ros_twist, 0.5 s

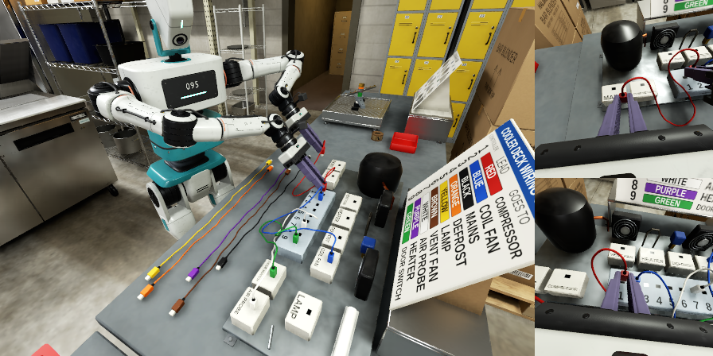R 584 172 94, 69 20 -70, 28 -96 0, 15. L 462 333 130, 67 20 -71, 29 -96 0, 15. Base. Camera 971 -449 599, -60 58 -55, 71 71 -3

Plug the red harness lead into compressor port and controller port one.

right_twist: {linear: {x: 0.001, y: 0.001, z: -0.047}, angular: {x: 0.02, y: 0.00, z: 0.00}}
right_gripper: {position: 0.000}
left_twist: {linear: {x: 0.000, y: 0.000, z: 0.000}, angular: {x: 0.00, y: 0.00, z: 0.00}}
left_gripper: {position: 0.000}
cmd_vel: {linear: {x: 0.000, y: 0.000}, angular: {z: 0.000}}
